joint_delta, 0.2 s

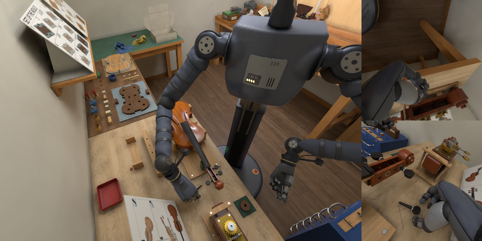R joints 25 32 -43 80 80 -59 -46, 473 -125 817, -19 16 -97, 43 90 7, 19, tips 16 23 125, 16 71 126, 6 43 74, -10 40 66, -21 39 60. L joints 39 54 -116 124 -36 -78 -65, 359 220 877, 100 -4 0, 0 0 100, 0, tips 15 -42 124, 23 -50 126, 6 -50 125, -10 -42 60, -22 -40 55. Torso joints 807. Base. Camera 735 -12 1610, -59 -34 -73, -44 90 -6

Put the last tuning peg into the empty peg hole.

R491506495521472520510501t498500500i500500500m500500500l500500500 L500500500500501500499500t501497499i500501499m500501499r500500499l501500499 B500500500
